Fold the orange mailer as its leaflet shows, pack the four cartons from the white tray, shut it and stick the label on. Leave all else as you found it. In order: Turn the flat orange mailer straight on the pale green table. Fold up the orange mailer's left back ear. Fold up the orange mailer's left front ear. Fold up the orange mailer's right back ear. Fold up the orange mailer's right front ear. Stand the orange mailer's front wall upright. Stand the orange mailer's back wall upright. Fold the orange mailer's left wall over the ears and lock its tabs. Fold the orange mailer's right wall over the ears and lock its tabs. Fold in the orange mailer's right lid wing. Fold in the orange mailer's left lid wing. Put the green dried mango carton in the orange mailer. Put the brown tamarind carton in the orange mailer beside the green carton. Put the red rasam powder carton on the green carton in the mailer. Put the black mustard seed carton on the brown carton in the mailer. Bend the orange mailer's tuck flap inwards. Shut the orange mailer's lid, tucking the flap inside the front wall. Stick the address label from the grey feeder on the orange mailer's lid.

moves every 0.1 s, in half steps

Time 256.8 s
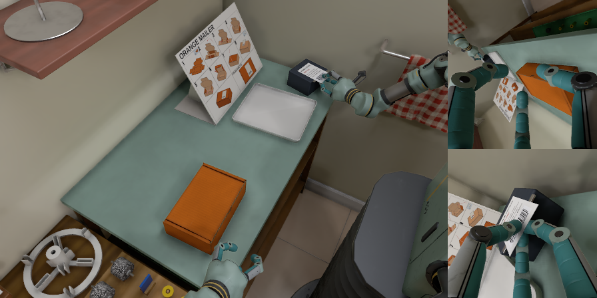C550 R604717523458520589515598485000t500491646i506504646m494503646e672652453 L514695330537562570472579445043t500530646i525485646m474485647e519662223

R502452485 Lt500489500i490506500m510506500
R497414469 Lt500497500i498502499m503502499
R473400444500498500500 Lt500491497i488507495m512507495
R445408421500496500500 Lt500496500i496502500m504502500
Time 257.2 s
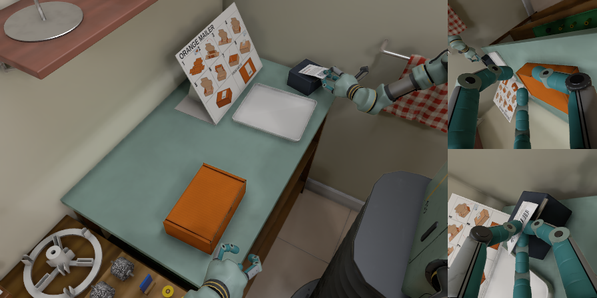C550 R604708520458520589515598485000t500491646i506503646m494503646e676646453 L514695330537562569472579445028t500523646i519489645m481489645e519662223

R413438408502494499500 Lt500493498i492505497m509505497
R396462402500492500500 Lt500501501i502498502m498499502
R386480401500492500500 Lt500497499i497502499m504502499
R383484400500492500500 Lt500490496i488507494m512507494
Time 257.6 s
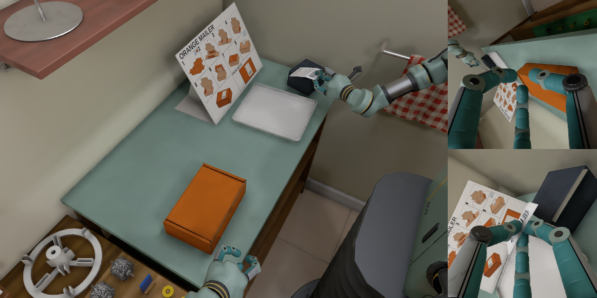C550 R589701506455520587516598485000t500491646i506503646m494503646e673648454 L514695329537562570472579445019t500518645i515491645m486492645e519662223

R384488398500492500500 Lt500499500i499501500m501501500
R385486397500492500500e412554509 Lt500494498i492504496m508505496
R385488397499492498500 Lt500506504i508495505m491495505
R384488398499492498500
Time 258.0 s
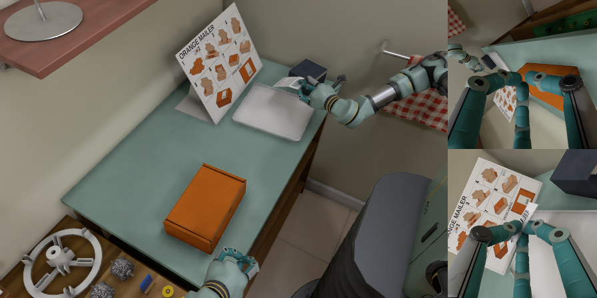C550 R572699491452521585517598486000t500491646i506503646m494503646e661656455 L514695329537562570472579445005t500513644i508495642m492496643e519662223

R384488398499492498500 Lm492495504
R384488398500492500500 L499498503501502502500
R384488398500492500500 L485498518499510510500t500501500
R385488397500492500500e378556476 L472500538499520522500
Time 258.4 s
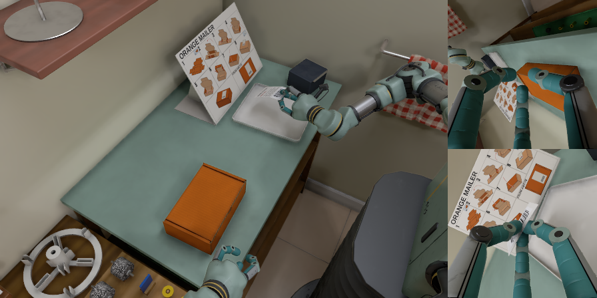C550 R554698476449522583518597486000t500491646i506503646m494503646e646665454 L514695330537562569470578446020t500518647i515491647m485491647e519662224

R388490393500492500500 L458502554497528530500
R395490389499492498500 L452502564498532534500
R405492380499490498500 L451502565497532537500
R416490371499490498500 L451502565497532537500
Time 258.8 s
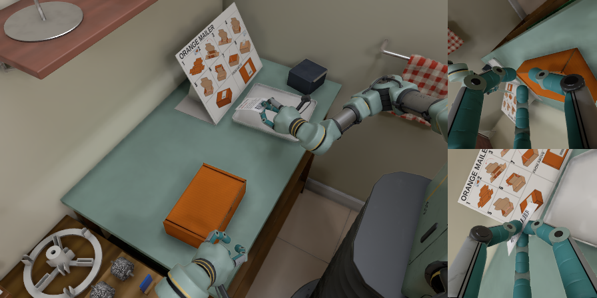C550 R537697459445522581519597486000t500491646i506503646m494503646e628674449 L507696338537569563450572451020t500518647i515491647m484491647e511663236

R427492364499488498500e399554438 L451500565497532537500
R433494360499488498500e400552432 L451500565497534537500
R433494360500488500500e403548426 L451500565496534540500
R435496359500490500500e403548418 L451502565496534540500
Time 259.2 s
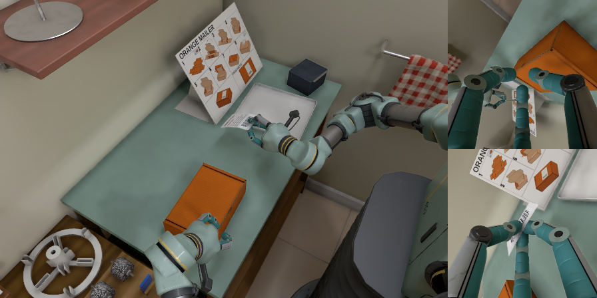C550 R525696438441523577521597487000t500491646i506503646m494503646e613682439 L499697348533576556430559461020t500518647i515491647m484491647e505661250

R433494360500490500500 L452502567495532538500
R435494359499490498500 L452502567497532537500
R435494359499490498500 L452502567497534537500
R436498361499490498500 L451502565498534539500
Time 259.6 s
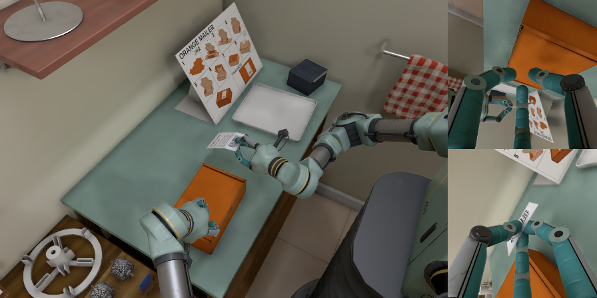C550 R514696417437524574523597488000t500491646i506503646m494503646e599689425 L491698358527583549414543473020t500518647i515491647m484491647e501657264

R436502361 L451502565498534539500
R436508361500494500500e418510388 L452502564497532537500
R436512361 L453502566497532537500
R438516367500496500500 L454502563497532537500
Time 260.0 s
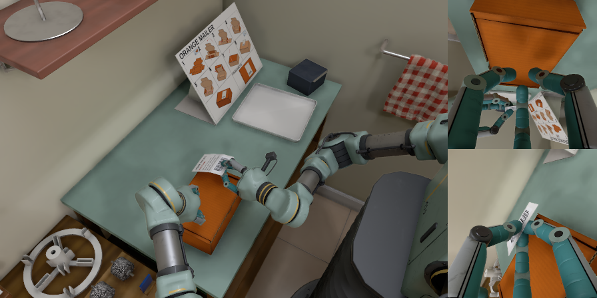C550 R504697396435524572523597489000t500491646i506503646m494503646e587693408 L483699368518588544404525489020t500518647i515491647m484491647e499652277

R454512402 L468500548498524527500
L482500528
R493500476
R500498493498500501500
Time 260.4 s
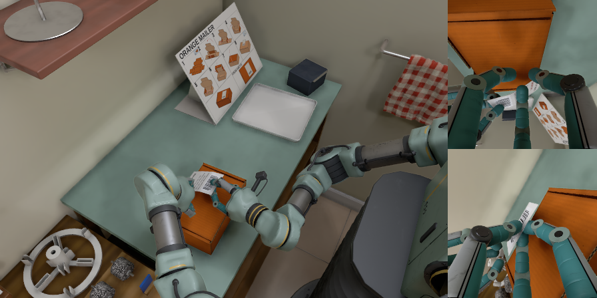C550 R498699384434524571524597489000t500491646i506503646m494503646e580693396 L478700373513590541401514499020t500518647i515491647m484491647e499650284

L504496502
hold
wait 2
R504498502
R505498504 L504496500
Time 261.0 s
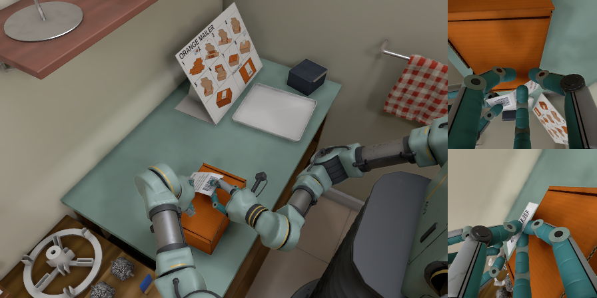C550 R498699384434525571523597488000t500491646i506503646m494503646e580693396 L478700374512590541401514500020t500518647i515491647m484491647e499650284

hold
hold
hold
hold
R513514499495500491500 L516502518
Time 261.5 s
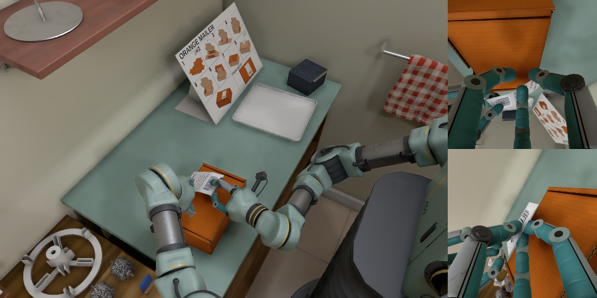C550 R498699384434525571523597488000t500491646i506503646m494503646e580693396 L478700374512590541401514499020t500518647i515491647m484491647e499650284

R521532496491500482500 L527506537
R526540493487500475500 L541512555
R525538494486498473500 L542514561
R520530495485500472500 L544514565
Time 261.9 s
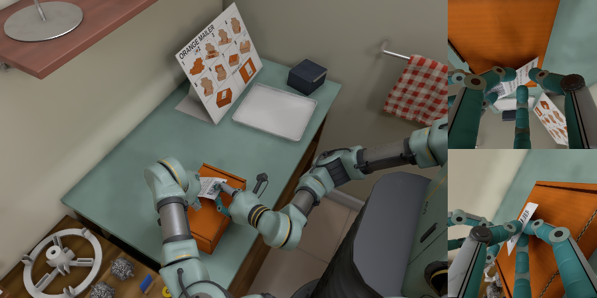C550 R501705383437535570533593483000t500491646i506503646m494503646e583695395 L482701380512590541401514500020t500518647i515491647m484491647e500651289

R514524496485500472500 L543514563
R510518496484500470500 L540522558
R508514498484500470500 L536530548
R506512499486500469500 L525538534
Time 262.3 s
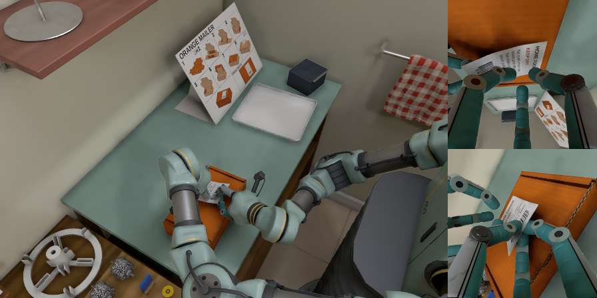C550 R503709383444550566547585476000t500491646i506503646m494503646e583697392 L488705389512590541401514500020t500518647i515491647m484491647e502653297

R503512498486500473500 L516542518
R502508499490500480500 L510540508
L505536501
L503528501
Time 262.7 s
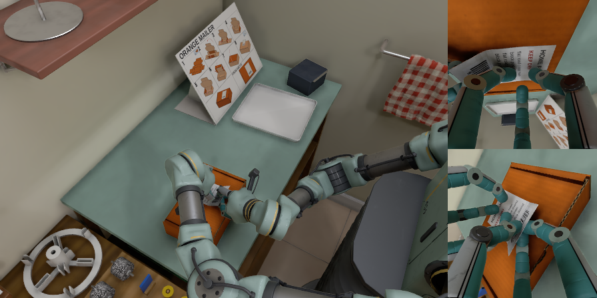C550 R503711382450560563557577471000t500491646i506503646m494503646e582697390 L490711391513590541401514499020t500518647i515491646m484491647e503657299

L502524499
Li503500501
R503496501 Li504500502
Li506500503
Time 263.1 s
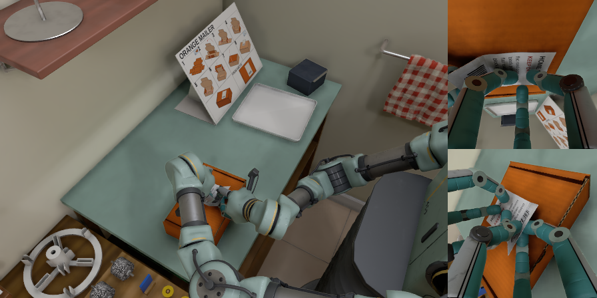C550 R503711382451560563557577471000t500491646i506503646m494503646e582697390 L489712391512590542401513500015t500514645i511491644m484491647e504658300

Lt500505503i508500503
Lt500506503i509500504
Lt500507503i510500504
Rt500507496i491494494m509495494 Lt500508503i511499504
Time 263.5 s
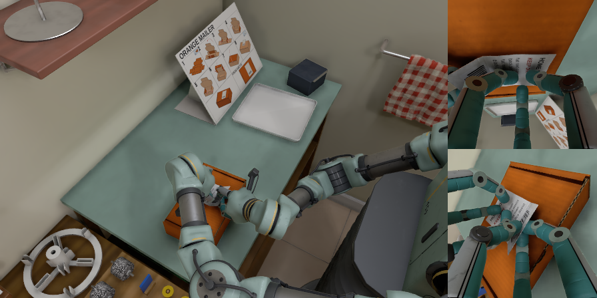C550 R503711382451560563557577471000t500491646i506503646m494503646e582697390 L489712391512590542401513500015t500514645i511491645m484491647e504658300

Rt500503499i497498498m503498498 Lt500509504i512499504
Rt500499500i501500500m499500500 Lt500509504i513499505
Rt500498500i502501500m498501500 Lt500510504i514499505
Rt500497500i503501500m497502500 Lt500511504i515498505
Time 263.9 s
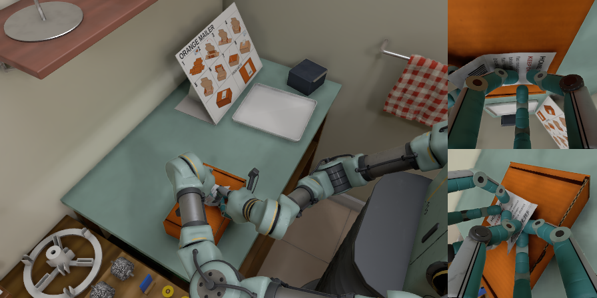C550 R503711382451560563557577471002t500490646i507504646m493504646e582697390 L489712391512590542401513500015t500515645i511492645m484491647e504658300

Rt500496500i503502500m496502500 Lt500511505i516498505
Rt500491500i510506500m489507500 Lt500511505
Ri512506500m487507501 Lt500512505i517497506
Ri509505500m486507501 Li517496506
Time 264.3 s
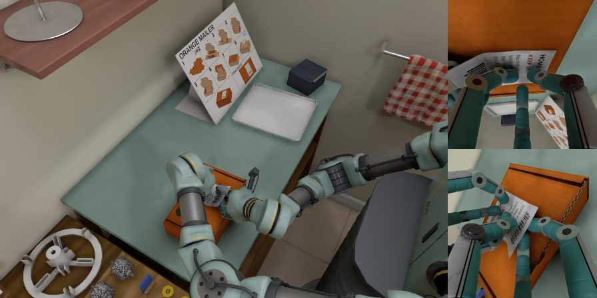C550 R503711383451560563557577471017t500482646i515509646m490508644e582697390 L490712392512590542401513500017t500516646i513493645m484491647e504657300

Rm486505502 Lt500512504i517496506
Ri500500501m486504502 Lt500512504i518495506
R505492492m487503503
R511486491m487502503e499502498 Li518494506
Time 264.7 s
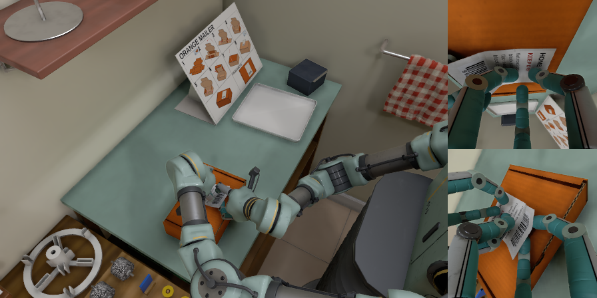C550 R504711383451560563557577471025t500480646i519511647m484512644e582697390 L490712392512590542401513500018t500518647i514493645m484491647e504657300

R519482486i499499500m488501504 Li519493506
R533478492m497499502
R551476511m506497500 Lt500512504i520493506
R570472537m509497499 Li520492506
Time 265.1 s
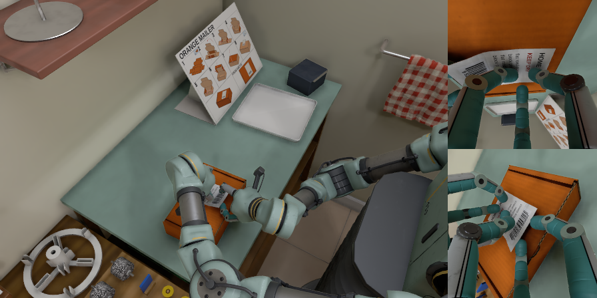C550 R507708381451560562557577471030t500480646i518510647m475512648e584699388 L489712392512590542401513500018t500518647i514493646m484491647e504657300

R573472570e562540525
R567470595 Li521492506
R560472611 Lt500511503i521491506
R556472616 Lt500511503
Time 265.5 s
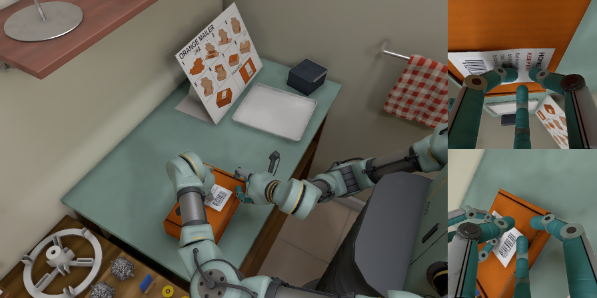C550 R518704393450561562557577471025t500480646i518510647m482510647e594705394 L489712392512590542401513500019t500519647i514492646m484491647e504657300

R555474617 Li522491506
R552474611
R538478582 Lt500509503i522491506
R523486549 Lt500508503i522490506
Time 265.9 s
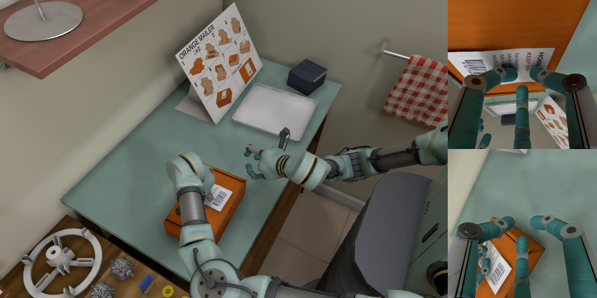C550 R526700410451560563557577471025t500480646i518510647m482510647e602705406 L489712392512590542401513500020t500520647i515492646m484491647e504657300

hold
Lt500507502
Li523490506
Lt500506502
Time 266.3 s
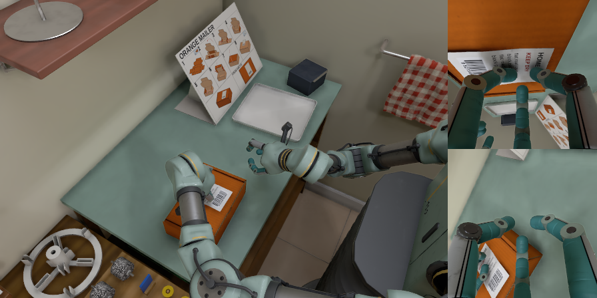C550 R527700413451560563557577471025t500480646i518510647m482510647e603704408 L489712392512590542401513500021t500520647i515491646m484491647e504657300

Lt500505502i523490506
Li524490507
R499498498 Lt500504502
R498498497 Li524489507
Lt500504502
Lt500503502i525489507
hold
Lt500503501
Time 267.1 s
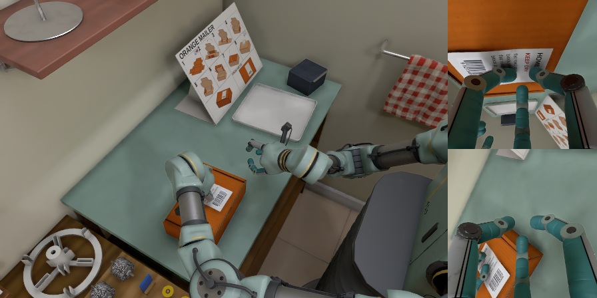C550 R526700413451560563557577471025t500480646i518510647m482510647e603704408 L489712392512590542401513500020t500519647i515491646m484491647e504657300

hold
Lt500503501i526490506
L504522495492500491500
L502524496485500476500
L502522496481500469500t500502501
Li526491506
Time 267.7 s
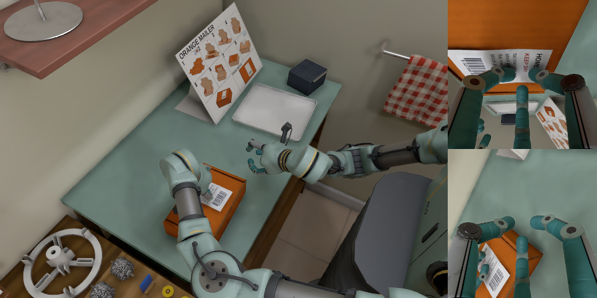C550 R526700412451560563557577471025t500480646i518510647m482510647e603704408 L488711392518590538402520499021t500518646i516489647m484491647e505655304

L509524495
L510524494495500491500
Li523494505
Li522495505
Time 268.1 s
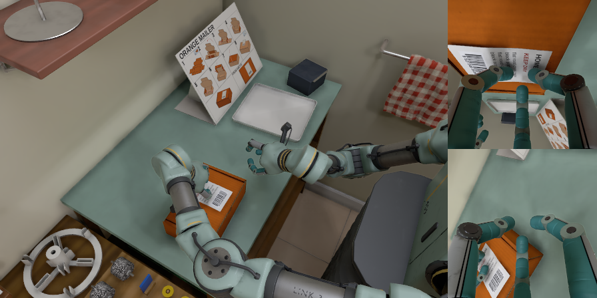C550 R526700413451560563557577471025t500480646i518510647m482510647e603704408 L488711392523590536403526498022t500517646i518488648m484491647e505654308

R502498499 Lt500504502i521495505
Li521496505
L514518492501500506500i520496505
L515508491509500523500
L520498488515500533500t500504502i519497505
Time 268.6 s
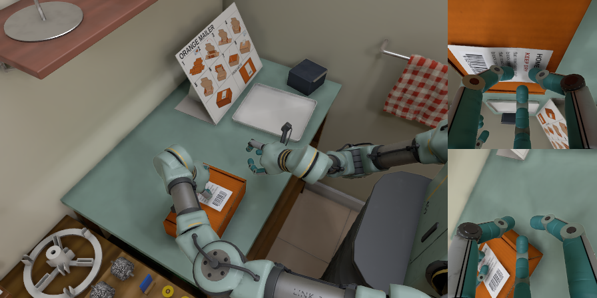C550 R526700413451560563557577471025t500480646i518510647m482510647e603704408 L488711392520591537403523498022t500519647i518489648m484491647e505654306

L526492484515500528500i519496504
L535488481t500500499i519496504
L550492474t500498499
L557498470t500497499i513495503
